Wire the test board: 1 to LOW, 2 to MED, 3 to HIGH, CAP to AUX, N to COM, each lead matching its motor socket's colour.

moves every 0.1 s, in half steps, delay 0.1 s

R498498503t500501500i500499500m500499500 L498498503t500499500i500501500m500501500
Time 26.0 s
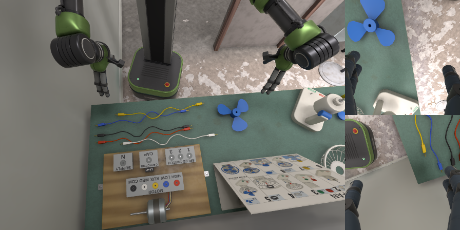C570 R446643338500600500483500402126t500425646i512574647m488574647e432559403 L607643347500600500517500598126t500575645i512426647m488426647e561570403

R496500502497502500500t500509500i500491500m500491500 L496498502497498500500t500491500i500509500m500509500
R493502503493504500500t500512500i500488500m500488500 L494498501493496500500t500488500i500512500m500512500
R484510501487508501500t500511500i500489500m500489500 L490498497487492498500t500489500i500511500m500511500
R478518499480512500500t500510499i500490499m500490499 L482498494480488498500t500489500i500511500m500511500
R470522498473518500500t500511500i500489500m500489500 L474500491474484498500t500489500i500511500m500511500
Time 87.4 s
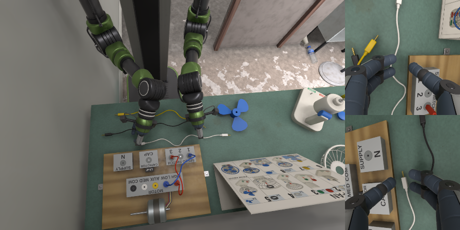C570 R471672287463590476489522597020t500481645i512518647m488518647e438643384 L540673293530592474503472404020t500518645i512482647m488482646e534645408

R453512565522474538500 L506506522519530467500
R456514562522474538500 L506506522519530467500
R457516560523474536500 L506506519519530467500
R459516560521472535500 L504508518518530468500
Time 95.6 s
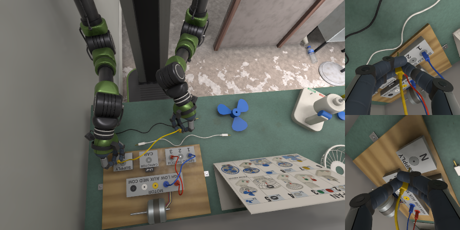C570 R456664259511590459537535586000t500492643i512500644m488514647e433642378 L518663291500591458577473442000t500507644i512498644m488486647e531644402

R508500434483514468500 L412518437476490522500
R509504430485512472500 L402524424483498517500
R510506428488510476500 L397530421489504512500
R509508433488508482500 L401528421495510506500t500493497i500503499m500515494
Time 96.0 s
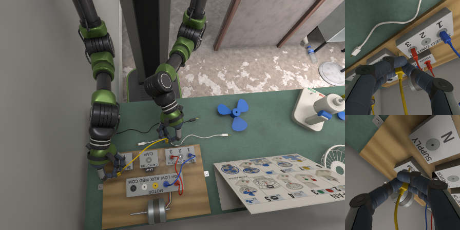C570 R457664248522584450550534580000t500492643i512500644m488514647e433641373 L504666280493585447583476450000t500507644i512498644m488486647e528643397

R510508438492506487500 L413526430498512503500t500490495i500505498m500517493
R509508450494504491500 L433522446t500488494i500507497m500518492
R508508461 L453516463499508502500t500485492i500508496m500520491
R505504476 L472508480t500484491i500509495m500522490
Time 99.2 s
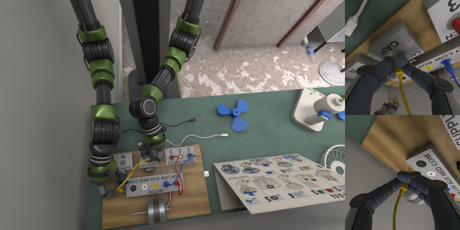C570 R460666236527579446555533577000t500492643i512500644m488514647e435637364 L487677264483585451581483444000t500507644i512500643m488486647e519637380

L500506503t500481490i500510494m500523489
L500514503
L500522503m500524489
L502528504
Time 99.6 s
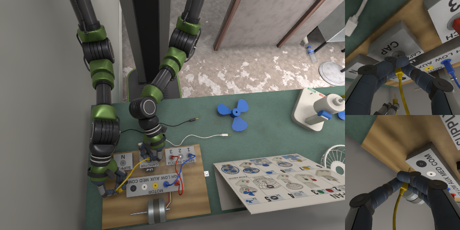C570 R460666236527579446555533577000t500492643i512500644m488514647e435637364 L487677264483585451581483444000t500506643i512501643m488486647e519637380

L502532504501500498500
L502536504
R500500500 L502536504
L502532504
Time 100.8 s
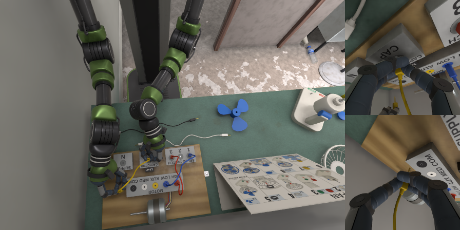C570 R460666236527580446555533577000t500492643i512500644m488514647e434637364 L487679264484585451581483444000t500506643i512501642m488486647e519637380

hold
Lt500485493i500507497m500517493
R500498503 Lt500495498i500502499m500506498
Lt500501500i500499500m500499500
Lt500502500i500498500m500498500
Lt500503500i500497500m500497500
Lt500504500i500496500m500496500
Lt500508501i500487502m500494499
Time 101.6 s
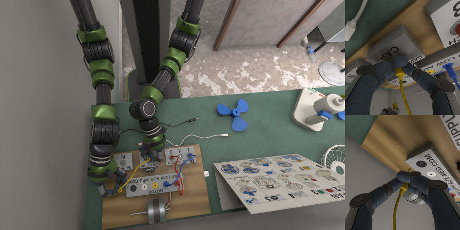C570 R460666236527579446555533577000t500492643i512500644m488514647e434637364 L487680265484586451581483444000t500509644i512499643m488484648e519637380

Lt500508501i500486503m500496499
Li500488503m500500499
Lt500504501i500493502m500502500
Li500496501
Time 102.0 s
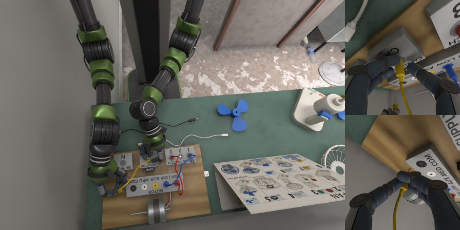C570 R460666236527580446555533577000t500492643i512500644m488514647e435637364 L487680265484586451581483444017t500517645i512487645m488479647e519637380

R506498502 Li500496501
R513498502 Li500496502m500501500
R526496504 L501494506i500495501
R537496507 L505486511
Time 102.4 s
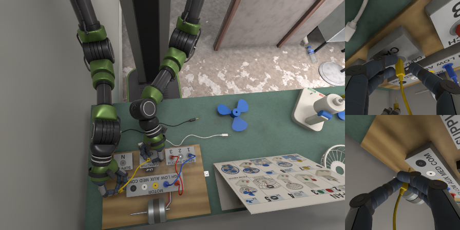C570 R461666236527580446555533577000t500492643i512500644m488514647e435637363 L487680265484586451581483444019t500519645i512484646m488482647e519637380

R549496508 L512476524i500496501
R557494509 L524468539i500499500
R563494508 L545464557i500501500
R567494509 L564466568i500502500
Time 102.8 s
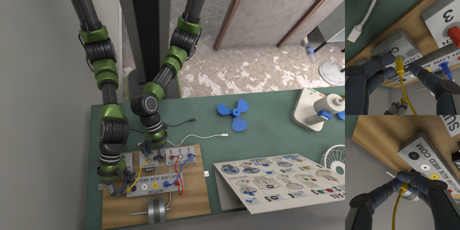C570 R468666237527580446555533577000t500492643i512500644m488514647e437637363 L489676268484586451581483444021t500519645i512480647m488482647e520638383

R567498509 L577474571
R565500510 L582482564
R563506508 L571492549
R560512509 L554496534
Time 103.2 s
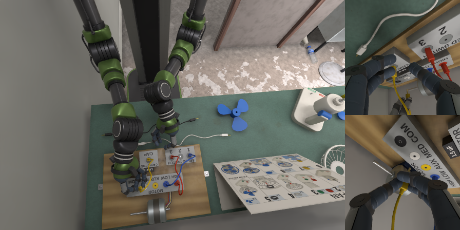C570 R479666238527579446555533577000t500492643i512500644m488514647e441635362 L501672279484586451581483444020t500519645i512482647m488482647e527642394

R554516507 L533498519
R547518507
R534516505
R524514505
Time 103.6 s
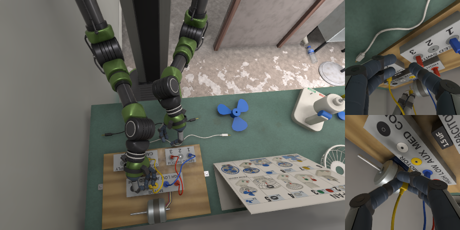C570 R487668239527580446555533577000t500492643i512500644m488514647e444634361 L506672282484586451581483443020t500519645i512482647m488482647e530643399

R512508504 L500500503
hold
hold
hold
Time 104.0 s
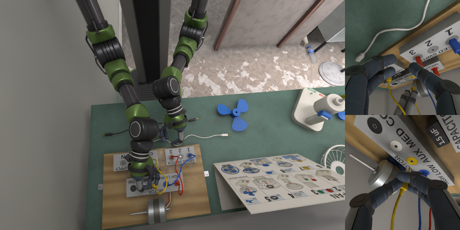C570 R490670239527580446555533577000t500492643i512500644m488514647e446634361 L507672282484586451581483444020t500519645i512482647m488482647e530644400

hold
hold
R496508505
R493516507
R494520505
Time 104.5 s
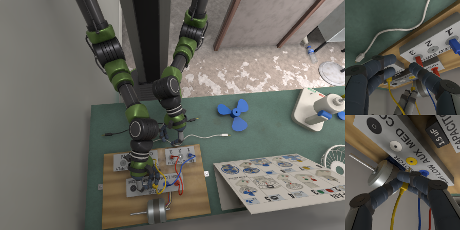C570 R490671240527580446555533577000t500492643i512500644m488514647e446634361 L507672282484586451581483444020t500519645i512482647m488482647e530644400

R499516502
R504512498
R506512495
R509510494
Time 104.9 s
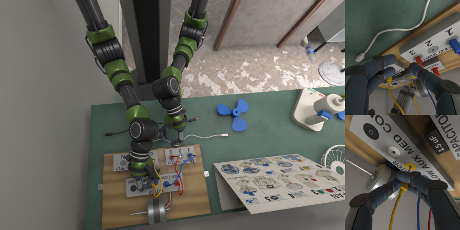C570 R489674240527580446555533577000t500492643i512500644m488514647e445634361 L507672282484586451581483444020t500519645i512482647m488482647e530644400

R507510493
R506510495499500502500
R506510499498500503500
R502512504495500504500
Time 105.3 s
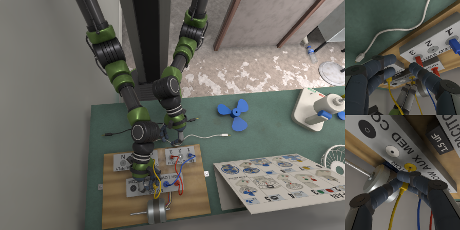C570 R491676238527579446555534577000t500492643i512500644m488514647e446633360 L507672282484586451581483444020t500519645i512482647m488482647e530644400

R500510507494500505500
hold
Rt500506498i500497499m500487495
Rt500509496i500495498m500485494
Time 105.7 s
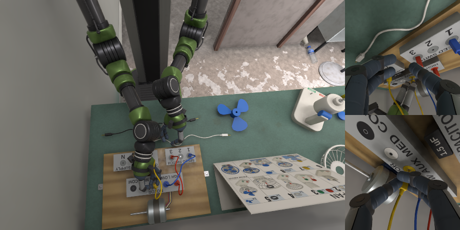C570 R491677239525579443554537576000t500491643i512500644m488513646e446633360 L507672282484586451581483444020t500519645i512482647m488482647e530643400

R499504502t500511495i500493497m500484493
Rt500514493i500492496m500482492
Rt500516492i500491495m500480491
R498506503t500518491i500490494m500479490
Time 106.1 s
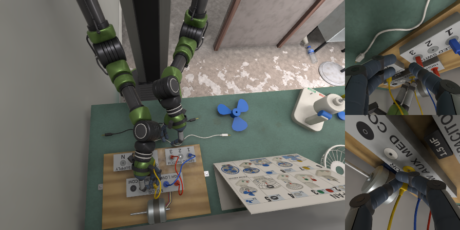C570 R491677239525578443554537576000t500492643i512498643m488513646e446634361 L507672282484586451581483444020t500519645i512482647m488482647e530643400

R498514503m500478490
R498522503
R499528502
R499530502
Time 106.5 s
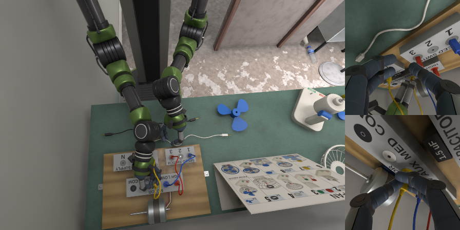C570 R491678239525578443554537575000t500493643i512498643m488513646e446634361 L507672282484586451581483444020t500519645i512482647m488482647e530644400

R499534502
R498534503
R498528503t500519490m500480492
R498520503
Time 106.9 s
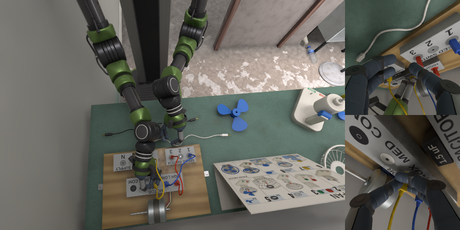C570 R491680239526578442554538575000t500492643i512497643m488512646e447633360 L506672283484586451581483444020t500519645i512482647m488482647e530643400

R498504503
R498498503
R498498503
hold
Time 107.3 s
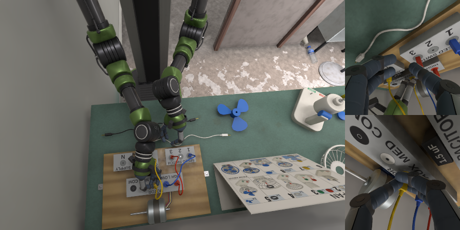C570 R491680239526578443554537575000t500492643i512497643m488512646e447633360 L507672282484586451581483444020t500519645i512482647m488482647e530643399

hold
hold
hold
Rt500514493i500493496m500484493 L503498502502502497500
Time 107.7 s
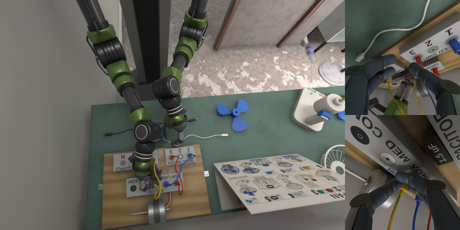C570 R491680239525578443554537576000t500493643i512497643m488513647e447633360 L507672282484586451581483444020t500519645i512482647m488482647e530644400

Rt500505498i500497499m500494498 L506498502505506494500
Rt500499500i500501500m500501500 L512498501508510489500
R498500503t500498500i500502500m500502500 L516498502513516482500
R496496505t500497500i500503500m500503500 L523498502516522475500
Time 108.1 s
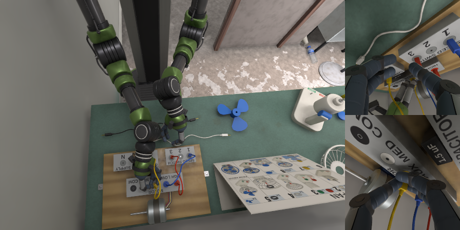C570 R491680239525578443554537576000t500491643i512499643m488514647e447633360 L508672282486588454578481440020t500519645i512482647m488482647e530643399

R494490508t500496500i500504500m500504500 L530498502518526471500
R487480518500500503500t500494501i500514502m500506500 L536498504521528468500
R480472528503498507500t500494502i500515503 L541500505523528468500
R467466538505496516500t500495502i500513503m500501500 L544500507523530468500
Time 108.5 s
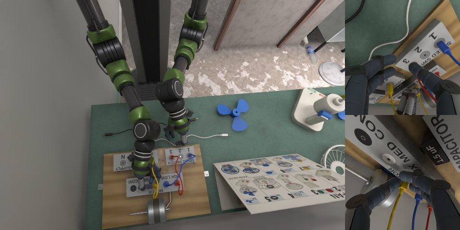C570 R490678240525579444554537576009t500486644i512506644m488519647e446634362 L513672283494594465565477428020t500519645i512482647m488482647e529643396

R458464544508492523500i500508502 L547500507522530466500
R450466548512490531500t500498501m500498500 L551500507522530466500
R448470551516486536500i500503500 L554500507522530466500
R448472551518484540500t500499500i500502500 L557500507522530466500
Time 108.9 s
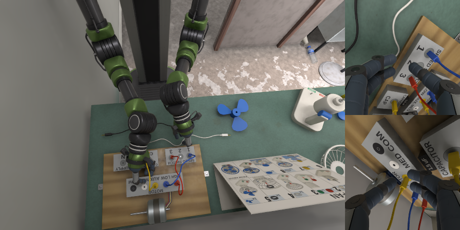C570 R483673247516584448545540579018t500482646i512516646m488519647e443637367 L521673284507597477548477415020t500519645i512482647m488482647e530642393

R454474550518482543500i500502500 L560500506522530466500
R459478547518480543500 L561502507521530468500
R467480545518480540500 L563502508521530468500
R472482542518478540500 L565504510521532468500
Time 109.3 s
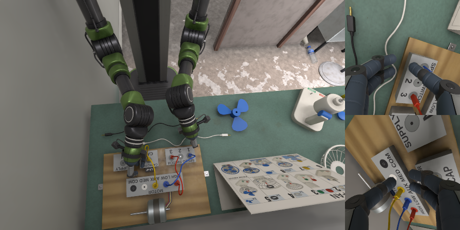C570 R475670255500591458528541587019t500481645i512518646m488518647e441639370 L531673285522597487529481406020t500519645i512482647m488482647e530642392

R478484541518476540500 L565504510522532466500
R483488537518474540500 L566506511521532468500
R487490535517474537500 L566506511521532468500
R491492533517474537500 L566508511521532468500
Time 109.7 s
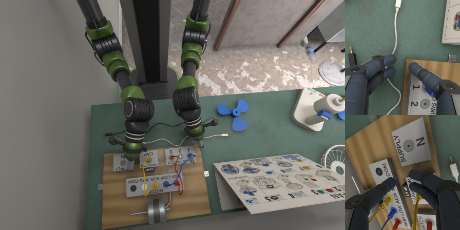C570 R471667261485593465507536593020t500481645i512518646m488518647e441639372 L542674287537593493509489401020t500519645i512482647m488482647e532642392

R494494533516472536500 L566508511521532468500
R498496530516470536500 L565508512521532468500
R501498530514470535500 L563510511521532468500
R503500527514470535500 L561512512521534468500
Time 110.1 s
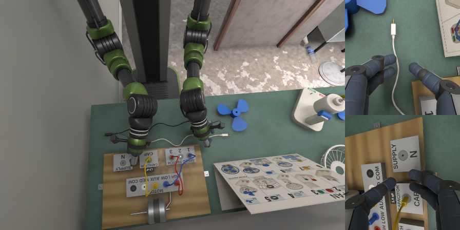C570 R470667266471591470486527595020t500481645i512518646m488518647e441639373 L553675289552586496491501400020t500519645i512482647m488482647e533642393

R506502526514468535500 L559514511519534470500
R508504526514468535500 L556516511519534470500
R510508524513468534500 L555516510518534468500
R510510524513468534500 L552518510518534468500
